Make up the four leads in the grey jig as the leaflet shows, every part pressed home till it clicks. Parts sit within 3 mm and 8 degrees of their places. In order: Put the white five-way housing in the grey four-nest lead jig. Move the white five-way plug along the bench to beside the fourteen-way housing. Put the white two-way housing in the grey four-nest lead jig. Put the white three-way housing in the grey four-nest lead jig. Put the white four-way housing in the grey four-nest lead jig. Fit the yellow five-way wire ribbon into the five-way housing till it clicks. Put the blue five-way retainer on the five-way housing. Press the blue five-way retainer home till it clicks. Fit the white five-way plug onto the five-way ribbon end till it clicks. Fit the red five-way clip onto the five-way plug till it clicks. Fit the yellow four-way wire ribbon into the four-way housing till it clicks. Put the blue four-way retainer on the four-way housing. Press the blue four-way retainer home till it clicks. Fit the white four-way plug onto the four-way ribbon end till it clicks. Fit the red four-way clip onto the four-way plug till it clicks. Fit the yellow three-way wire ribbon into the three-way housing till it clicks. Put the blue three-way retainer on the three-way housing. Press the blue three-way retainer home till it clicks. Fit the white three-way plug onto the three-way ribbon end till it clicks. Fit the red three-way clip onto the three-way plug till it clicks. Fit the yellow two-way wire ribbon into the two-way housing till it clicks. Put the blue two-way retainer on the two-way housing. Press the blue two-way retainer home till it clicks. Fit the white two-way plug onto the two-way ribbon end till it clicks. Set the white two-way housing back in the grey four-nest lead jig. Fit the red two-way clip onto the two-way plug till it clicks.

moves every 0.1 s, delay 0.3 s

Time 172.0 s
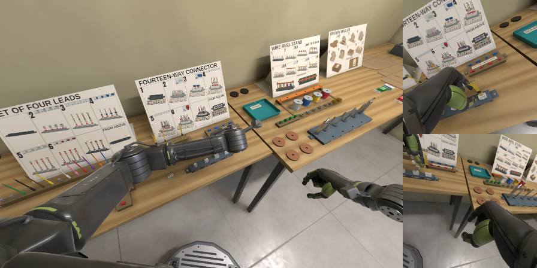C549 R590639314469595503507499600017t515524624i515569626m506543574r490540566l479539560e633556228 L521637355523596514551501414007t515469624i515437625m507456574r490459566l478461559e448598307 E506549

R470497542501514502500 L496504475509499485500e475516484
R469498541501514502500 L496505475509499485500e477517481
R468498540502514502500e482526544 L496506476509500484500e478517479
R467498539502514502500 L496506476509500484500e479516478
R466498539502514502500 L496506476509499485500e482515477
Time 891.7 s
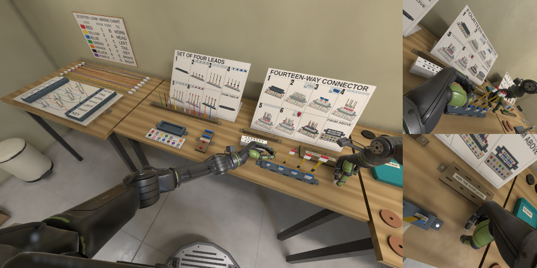C549 R634650324482589459537545581013t517515625i519542617m507544574r490541566l479539560e626555259 L569634343596505472472502404000t516460624i524447625m506448624r490457558l479459552e457607296 E506549

Rt503499500
Rt503500500i500499499
Rt503500500
Ri500499499
Rt502500500
Ri500499499
hold
Rt496502500i500499499
Ri500499499
hold
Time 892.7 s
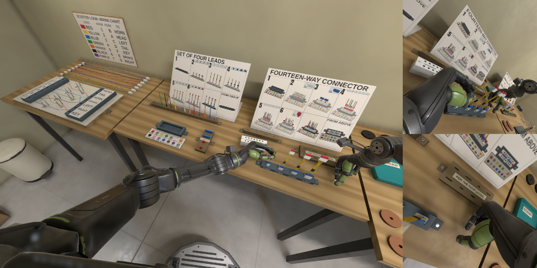C549 R634650324482589459537545581015t525512625i520540614m507544574r490541566l479539560e626555259 L569634343596505472472502404000t516460624i524447625m506448624r490457558l479459552e457607296 E506549

Ri500499499
hold
hold
Ri500500499
hold
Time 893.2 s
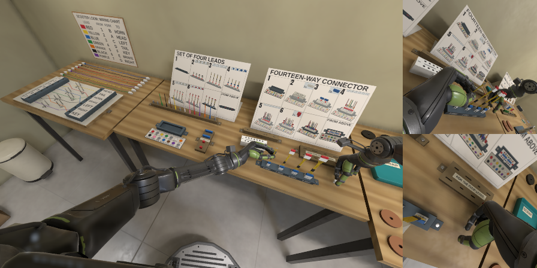C549 R634650324482589459537545581012t521514625i520539613m507544574r490541566l479539560e626555259 L569634343596505472472502404000t516460624i524447625m506448624r490457558l479459552e457607296 E506549

Ri500500499
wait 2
R503501501502501499500
R506503503504502498500
R505506502504501498500
R502507501
R500507500501500500500
R499505499
